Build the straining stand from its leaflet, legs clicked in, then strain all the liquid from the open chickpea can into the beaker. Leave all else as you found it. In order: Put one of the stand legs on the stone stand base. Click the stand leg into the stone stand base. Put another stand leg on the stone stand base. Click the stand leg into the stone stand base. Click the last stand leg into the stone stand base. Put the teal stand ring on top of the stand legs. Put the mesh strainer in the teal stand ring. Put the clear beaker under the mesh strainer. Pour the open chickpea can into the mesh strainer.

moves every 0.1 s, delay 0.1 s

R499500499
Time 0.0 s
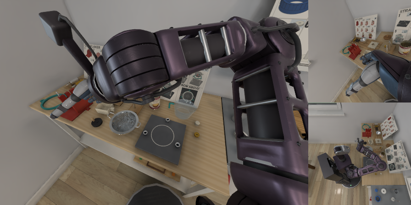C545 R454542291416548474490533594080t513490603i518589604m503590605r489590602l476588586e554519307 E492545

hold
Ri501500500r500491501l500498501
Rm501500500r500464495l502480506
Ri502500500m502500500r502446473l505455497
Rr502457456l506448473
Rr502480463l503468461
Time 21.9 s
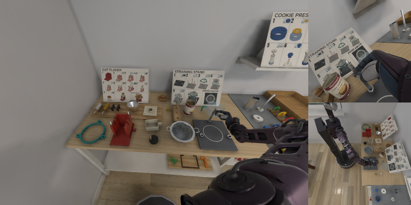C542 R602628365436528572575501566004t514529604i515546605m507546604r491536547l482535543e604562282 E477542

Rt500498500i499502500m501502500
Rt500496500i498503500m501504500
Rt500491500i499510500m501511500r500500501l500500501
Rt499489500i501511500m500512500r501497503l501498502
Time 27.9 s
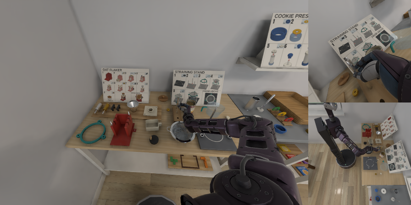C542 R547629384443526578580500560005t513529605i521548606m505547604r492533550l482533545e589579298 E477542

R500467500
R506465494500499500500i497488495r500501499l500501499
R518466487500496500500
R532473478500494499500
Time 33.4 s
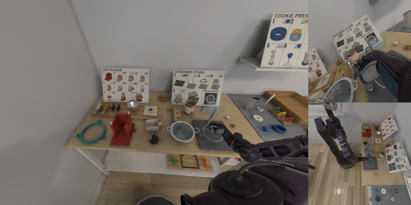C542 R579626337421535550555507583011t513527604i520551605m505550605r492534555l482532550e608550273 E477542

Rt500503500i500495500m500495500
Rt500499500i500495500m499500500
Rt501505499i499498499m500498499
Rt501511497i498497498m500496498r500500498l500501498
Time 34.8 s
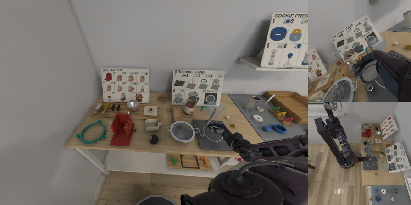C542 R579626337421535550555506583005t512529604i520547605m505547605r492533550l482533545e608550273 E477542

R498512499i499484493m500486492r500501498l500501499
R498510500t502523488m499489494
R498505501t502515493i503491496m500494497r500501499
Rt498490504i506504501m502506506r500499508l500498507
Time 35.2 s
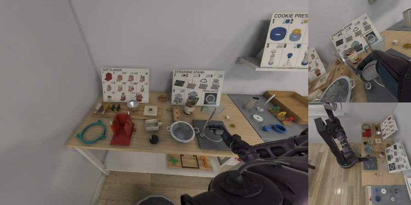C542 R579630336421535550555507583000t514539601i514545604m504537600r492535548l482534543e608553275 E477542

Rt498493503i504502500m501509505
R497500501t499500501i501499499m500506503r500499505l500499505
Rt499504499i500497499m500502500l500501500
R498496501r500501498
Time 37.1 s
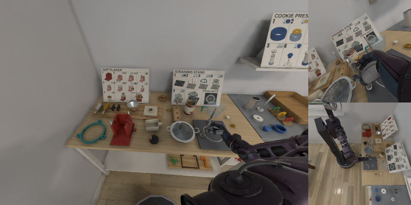C542 R579629337421535550555507583023t513521604i520557605m505556604r492534555l482533548e608552274 E477542

R499499499
R500494499l500499501
R502490498
hold
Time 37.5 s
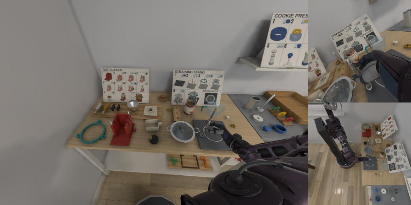C542 R579628336421535550555507583022t513522605i520557605m505557605r492533556l482533550e608552274 E477542

R500496499
hold
hold
hold
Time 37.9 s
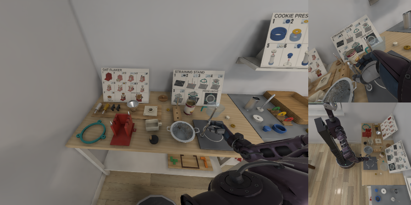C542 R580626336421535550555507583021t513522605i520557605m505557605r492533556l482532550e608550272 E477542

R497500500
R495500500t500506500i500495500m500495500
hold
Rt500506500i500494500m500495500
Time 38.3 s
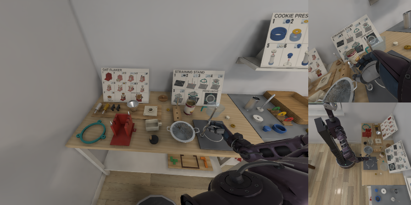C542 R579626336421535550555507583017t513525605i520554606m505554605r492533556l482532550e608550273 E477542

Rt500506500i500494500m500495500
Rt500506500i500494500m500495500
Rt500501500i500497500m500497500
Rt500507497i499497498m500498498
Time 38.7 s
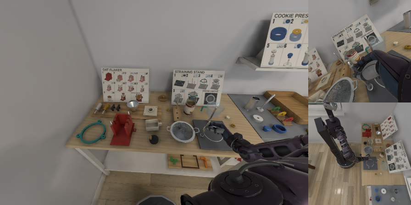C542 R579626336421535550555507583008t513529606i520549606m505550606r492533556l482532550e608550273 E477542

Rt501514494i499495497m500496497r500500498l500500498
Rt502518493i499493497m500494497l501500498
Rt502516494r500500497
Rt502514495i498491497m499493497l501501498
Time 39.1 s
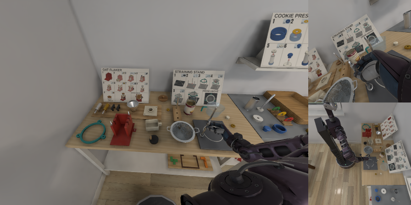C542 R579626336421535550555507583006t513531604i520550605m506550605r492533554l482532548e608550273 E477542

Rr500500498
Rr500500498l500500498
hold
R499502500t503522490i498488495m500489495r500500498l500500498
R499506500t504529485i497484493m500486492r500500498
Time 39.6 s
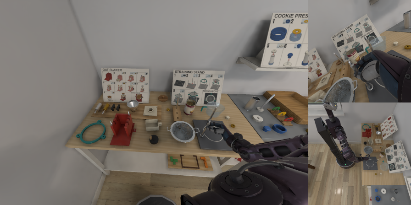C542 R579626336421535550555507583006t513531604i520549605m505550605r492533551l483533546e608550273 E477542

R498510500t505530484m499486492r500500498l500501498
R498512500t504529485i497483493r499501498
R499512500t502529485
Rm501486493l500501499
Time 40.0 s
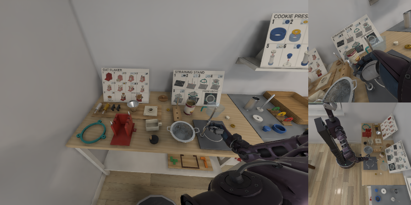C542 R579628337421534550555506583005t516532604i520549605m503549604r492533549l482534544e608552275 E477542

hold
R497507501t499530484i493485493r500501499
hold
R497504501
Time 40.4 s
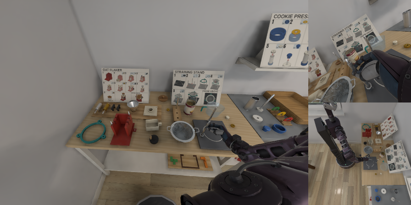C542 R580629337421534550555506583005t519531604i523549605m504549604r491534548l482535543e608553275 E477542

R497499501
R497494501
R497494502
hold
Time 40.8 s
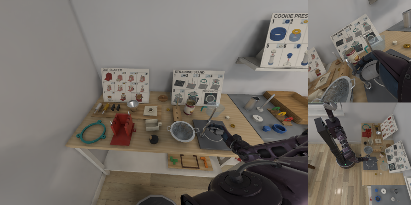C542 R579628336421535550555506583005t518531604i519549605m504549604r492535547l482535543e608552274 E477542

R496496501501500500500
hold
hold
R497497502
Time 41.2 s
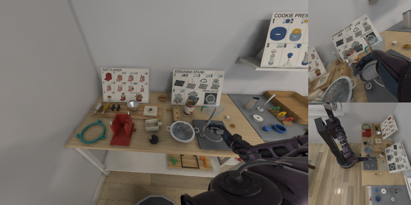C542 R579628336421536550555506583005t516532604i519549605m504549604r492535547l482535543e608551273 E477542

Rt501515494i500492497m500493497
Rt501499500i501500500m500500499
Rt501497500i500502500m500502500
Rt501495500i500504500m500505500
Rt501492500i500507500m500509501r500500501l500500501
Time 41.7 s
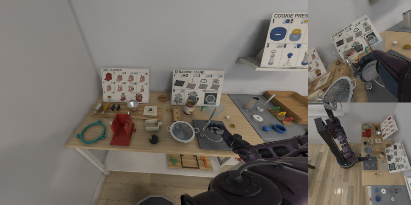C542 R579627336421535550555506583008t514529604i519551606m504550604r492535547l482535543e608551273 E477542

Rt499491501i500506500m501508501l501498502
Rt498495501i500503500m501503501r500499505l500499504
Rt498498500r500499504l500499503
R500498499
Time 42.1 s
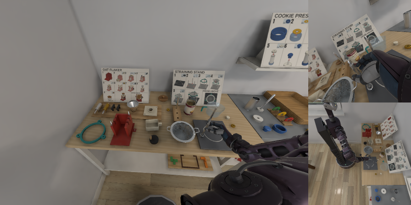C542 R579627336421535550555506583023t514521605i519557606m505558605r492534551l482533546e608551273 E477542

R501496499r500500502l500500501
R502496498l500500501
Rr500500502l500500501
Rr500500502l500500501
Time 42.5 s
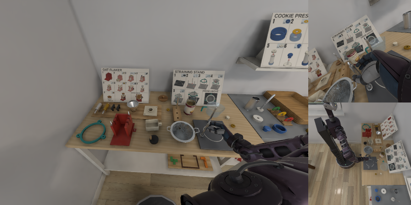C542 R580626336421535550555506583022t513522604i520557606m505557605r492534553l482533547e608550273 E477542

Rl500500501
Rl501500501
R498499501r500500501l501500501
R497499501
R496499502t500504500i500494500m500495500l500500501
R496500502
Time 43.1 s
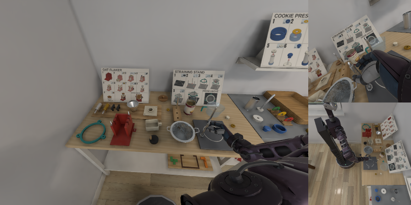C542 R579626336421535550555506583022t513522604i520557606m505557605r492534555l482533549e608550273 E477542

Ri500494500m500494500
Rt500504501i500494500m500494500
Ri500494500m500494500
Rt500504500i500494499m500499499
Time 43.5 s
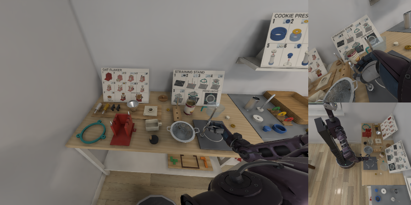C542 R579626336421535550555506583010t513526605i520549606m505550606r492534556l482533550e608550273 E477542

Ri500497499m500498499
Rt500508497i499496498m500495498r500500499
Rt501513495i498493497m500492497r500500498l500500498
Rt501516494i498491496m499491496r500500497
Rl501500498
Rr500500498l501501498
Rt502515495r500500498
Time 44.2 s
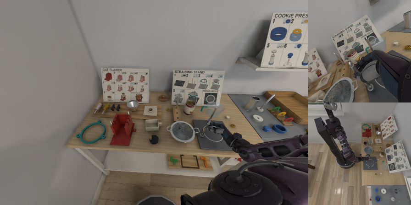C542 R579626336421535550555506583006t513529604i520547605m505549605r492534552l482533547e608550273 E477542

Rr500500498l500500498
hold
Ri498491497r500500498l500500498
R499502499t503523490i497487495m500488494r500500498
R499506499t504530485i497483493m500484492l500501498
R499509499i497483492m499484491r500501498
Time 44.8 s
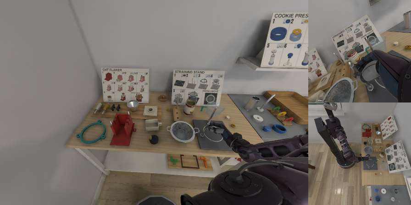C542 R579626336421535550555506583006t513529604i519547606m505548605r492534549l482534544e608550273 E477542

R499512499t504530485
R499513499t503530485i502482492m501485492
Rt500530485r500501499
R498509500t500531484i499483492
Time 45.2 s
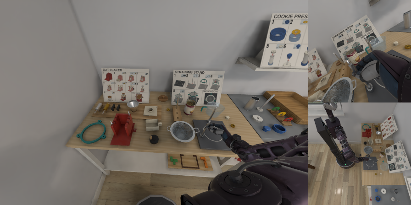C542 R580628337421534551555505583005t518529604i519547606m507547605r492534548l482535543e608552275 E477542

hold
hold
R497504500
R497500500
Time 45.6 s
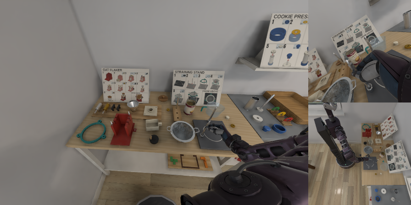C542 R580628337421534551555505583005t519529604i515547605m506547605r492535547l482535543e608553275 E477542

R497497500
R497495500
R497495500
hold
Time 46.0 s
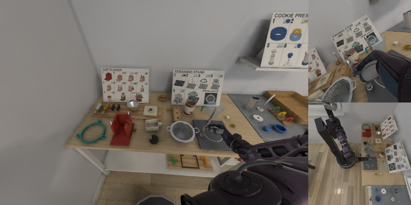C542 R579627336421535550555506583005t516529604i514547605m506547605r492535547l482535543e608551273 E477542

hold
Rt501524489i502486494m499489494r500501500
Rt500509497i501495498m499496498
Rt500499500i499501500m500501500r500499500
Rt500497500i498503500m500503500r500499500
Rt501495500i498504500m501504500
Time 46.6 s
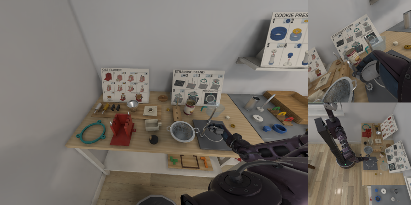C542 R579627336421535550555506583007t516528604i515549606m506548605r492536547l482535543e608550273 E477542

Rt499488500i500511500m500511500r500500503l500500501
Rt498491500i503510500r500499503l500499504
Rt497495500r500499506
Ri504503500l500499502
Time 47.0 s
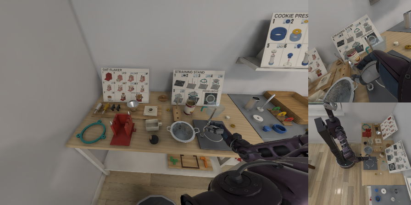C542 R579627336421535550555506583026t515519605i515557606m505558605r492534549l482534545e608550273 E477542

Rl500500501
R501499499i502500500r500500502l500500501
R508496494
R516490490t500499500i501501499m500501500l501499503e503489488
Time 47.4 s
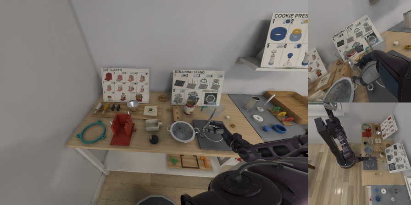C542 R579627336421535550555506583030t513518604i519560606m506561605r492534554l482534547e608550273 E477542

R519476493500501501500i501501500r499500501
R516462501502502501500
R505452512503503502500i500501500
R493450522505504501500
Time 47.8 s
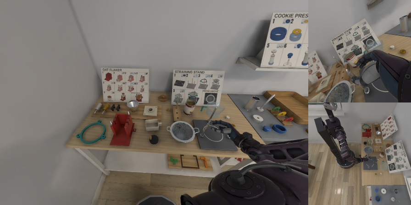C542 R585619334421534551556506582031t513517604i520561606m506561605r491534555l482533550e609544267 E477542

R480456530507506501500
R470466535508508500500
R461480538509511500500
R456493539508513500500
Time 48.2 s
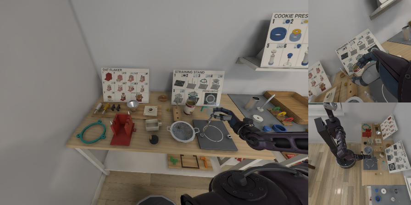C542 R580602345425529559562500578032t513517604i520562605m506561605r491534555l482533550e609539263 E477542

R455505540505515502500
R458513542502516503500
R465521543499517504500
R472528543497517504500
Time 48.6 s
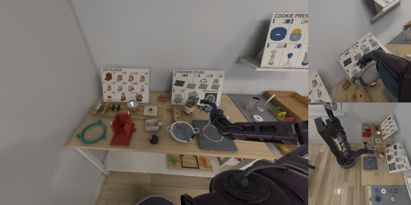C542 R565602360436522574575496566032t513517604i520562605m506561605r491534555l482533550e607551275 E477542

R479538538496516502500
R484545534497514500500
R485545532498510498500
R484539533499507497500
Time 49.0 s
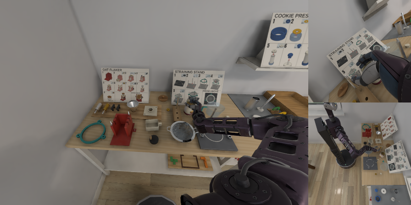C542 R557615375451524584587501550032t513517604i520562605m506561605r491534555l482533550e598569291 E477542

R485527530e471524523
R487515525
R492506515
R497502506
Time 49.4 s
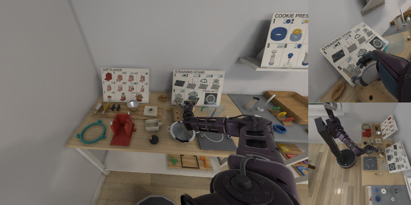C542 R552626387457525586589500545032t513517604i520562605m506561605r491534555l482533550e587580300 E477542

hold
hold
hold
hold
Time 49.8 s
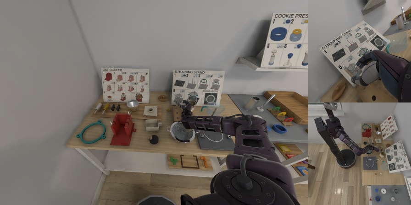C542 R551627389457526587589500545032t513517604i520562605m506561605r491534555l482533550e586581301 E477542

hold
hold
R500499498
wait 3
R495502508
R490504517t500505500i500495500m500495500
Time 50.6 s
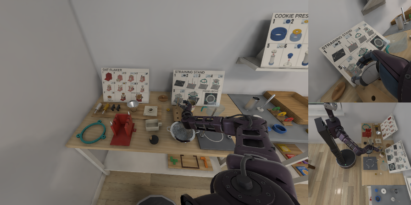C542 R551627388457526587589500545032t513517604i520562605m506561605r491534555l482533550e586581301 E477542

R488505522499500501500
R489504519t500502500i500498500m500498500
R493503510t500505499i500498500m500498500l500500499
Rt499500500i500501500m499500500l500501500
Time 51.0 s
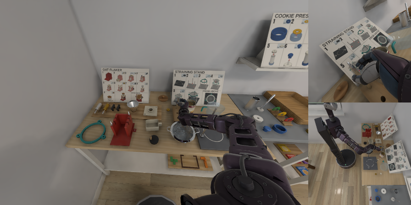C542 R547629396457526586589501545024t513521604i520558605m506558605r491534555l482533550e581583304 E477542

R500499499t500505499i500497499m500497499r500500499l500500499
Rt500503500i500496500m500496500r501500500l500500501
hold
Rt500502501i500497501m500496501
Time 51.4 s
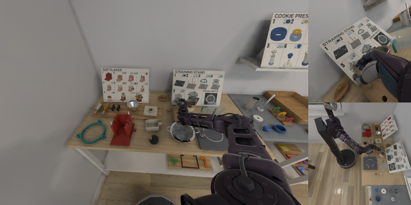C542 R547629396457526586589501545017t513525604i520555605m505554605r492534555l482533550e580584305 E477542

Rt500502500i500496500m500496500
Rt500503500i500495500m500495500r499500500
Rt500504500i500494500m500495500
Ri500495500m500495500
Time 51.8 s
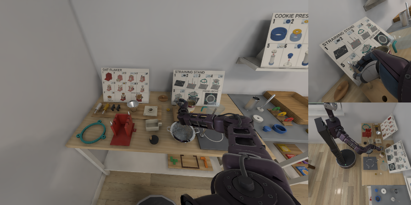C542 R547629396457526586589501545010t513527604i520550605m505550605r492533555l482533551e580584305 E477542

Rt500499500i500496500m500500499
Rt500506498i499497499m500497498l500500499
Rt501513496i499496498m499495498r500500498l501500498
Rt501517494i498494497m499493497
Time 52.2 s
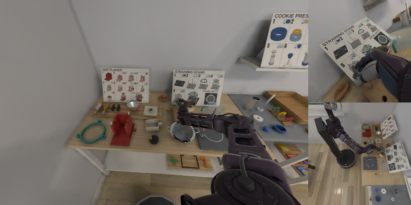C542 R547629396457526586589501545008t513527605i520548606m506548605r491533555l482533550e580584305 E477542

Rr500500497l501500498
Ri498492497m500492497l501500498
Ri499492497r500500498
Rr500500498l500500498
hold
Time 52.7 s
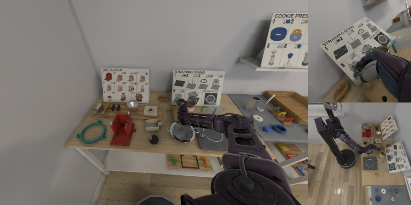C542 R547629396457526586589501545006t513529604i520548605m506548605r491533552l483533547e580584305 E477542

R499494499m499492496r500500498l500500498
R499484499
R499472500t502515495r500501498l500501498
R499464500
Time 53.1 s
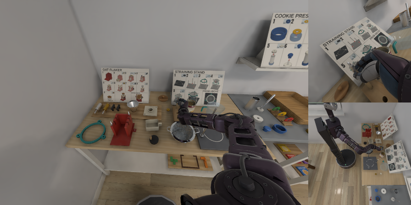C542 R547627396457526586589501545006t513528604i520547605m506547605r492533550l482533545e580583305 E477542

R506462494501501500500
R518463483500502499500
R531470472500503499500r500501499l500501499
R540479464500504500500
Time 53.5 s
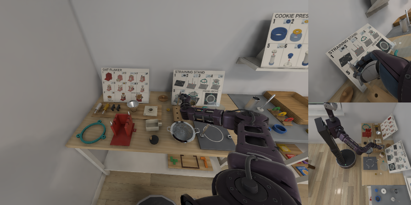C542 R550614394458526587590500543006t513528604i520547605m506547605r492534549l482534544e587576302 E477542

R544487460500504500500
R545490460500504500500
R545492460500504500500r500501499
R546494460500505500500
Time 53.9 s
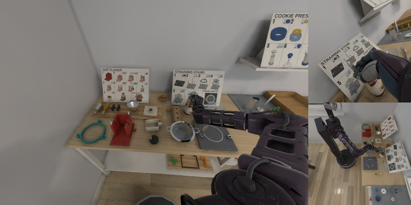C542 R565608381463527589592500539006t513528604i520547605m506547605r492535548l482535543e599566291 E477542

R546496459500505500500
R545497460500505500500
R545499460499505500500
R545501460499505499500e509476472
